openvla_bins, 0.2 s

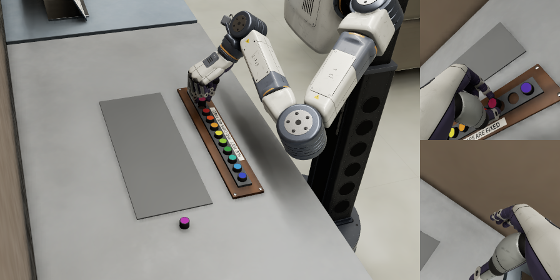R -251 -398 1334, -5 77 63, -94 17 -29, 96, tips 15 -12 123, 21 106 124, 4 106 125, -13 107 122, -28 104 102. L -20 -111 1463, -5 77 63, 94 -17 29, 8, tips 15 -31 124, 15 -62 126, 6 -45 63, -10 -43 56, -22 -42 51. Camera 887, 5 -77 -63

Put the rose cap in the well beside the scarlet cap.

128 128 128 128 128 128 255 128 128 128 128 128 128 128 128 128 128 128 128 128 128 128 129 130 130 128 128 128 0 128 128 128 128 128 128 128 128 128 128 128 128 128 128 128
